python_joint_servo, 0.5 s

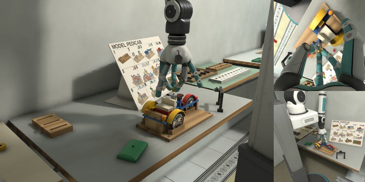R joints -19 59 135 1 -15 10, 313 86 140, 1 0 -100, 99 13 1, 10, tips 0 -13 146, 89 -30 144, 8 11 146, -8 11 146, -94 -31 143. Torso joints 976. Base. Camera -358 525 388, 87 -38 -31, -41 -91 0
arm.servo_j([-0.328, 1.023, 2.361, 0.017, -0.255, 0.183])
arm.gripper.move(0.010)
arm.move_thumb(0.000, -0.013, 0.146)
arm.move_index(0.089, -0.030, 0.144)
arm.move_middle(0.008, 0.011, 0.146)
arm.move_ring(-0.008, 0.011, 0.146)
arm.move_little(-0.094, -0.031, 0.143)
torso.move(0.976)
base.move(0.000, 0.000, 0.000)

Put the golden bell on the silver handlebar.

arm.servo_j([-0.265, 1.060, 2.346, -0.204, -0.297, 0.333])
arm.gripper.move(0.000)
arm.move_thumb(0.000, -0.006, 0.142)
arm.move_index(0.090, -0.030, 0.144)
arm.move_middle(0.005, 0.006, 0.143)
arm.move_ring(-0.004, 0.006, 0.143)
arm.move_little(-0.095, -0.031, 0.143)
